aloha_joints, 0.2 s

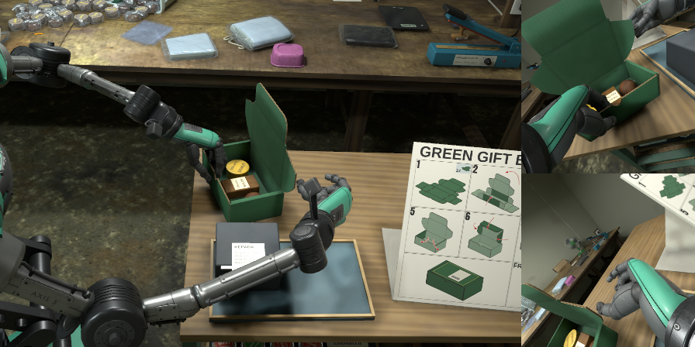R joints 52 13 -9 63 82 -56 16, 699 -82 944, -1 97 -25, 100 1 1, 29, tips 15 16 124, 15 77 125, 6 44 74, -10 40 66, -22 39 59. L joints 57 51 -60 121 31 -60 65, 527 83 858, 15 -26 -95, -97 12 -19, 0, tips 18 -41 123, 25 -53 125, 6 -50 125, -13 -48 121, -26 -50 109. Torso joints 203. Base. Camera 288 -811 1639, 28 72 -64, 94 -32 6
[0.993, 0.897, -1.056, 2.112, 0.539, -1.052, 1.130, 0.00, 0.018, -0.041, 0.123, 0.025, -0.053, 0.125, 0.006, -0.050, 0.125, -0.013, -0.048, 0.121, -0.026, -0.050, 0.109, 0.909, 0.224, -0.162, 1.105, 1.427, -0.978, 0.285, 0.30, 0.015, 0.016, 0.124, 0.015, 0.077, 0.125, 0.006, 0.044, 0.074, -0.010, 0.040, 0.066, -0.022, 0.039, 0.059, 0.203, 0.000, 0.000, 0.000]

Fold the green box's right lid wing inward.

[0.984, 0.891, -1.063, 2.100, 0.536, -1.041, 1.133, 0.00, 0.019, -0.071, 0.108, 0.020, -0.036, 0.116, 0.005, -0.041, 0.119, -0.011, -0.044, 0.119, -0.028, -0.051, 0.109, 0.833, 0.248, -0.159, 1.229, 1.413, -0.979, 0.343, 0.30, 0.015, 0.016, 0.124, 0.016, 0.077, 0.125, 0.006, 0.044, 0.074, -0.010, 0.040, 0.067, -0.022, 0.039, 0.059, 0.203, 0.000, 0.000, 0.000]
